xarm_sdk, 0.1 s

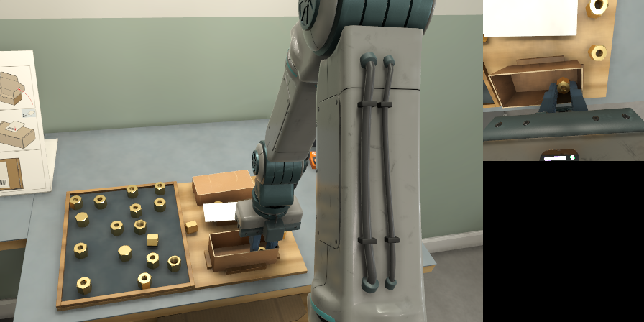R 448 -58 841, 1 0 -100, -2 -100 0, 21. Base. Camera -36 171 1509, 72 -25 -65, -25 -96 9
arm.set_servo_cartesian([448.1, -57.7, 841.0, 179.8, -0.3, -1.2])
arm.set_gripper_position(164)
base.move(0.0, 0.0, 0.0)

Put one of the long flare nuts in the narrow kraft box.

arm.set_servo_cartesian([448.4, -57.7, 840.6, 179.8, -0.3, -1.2])
arm.set_gripper_position(241)
base.move(0.1, 0.0, 0.0)
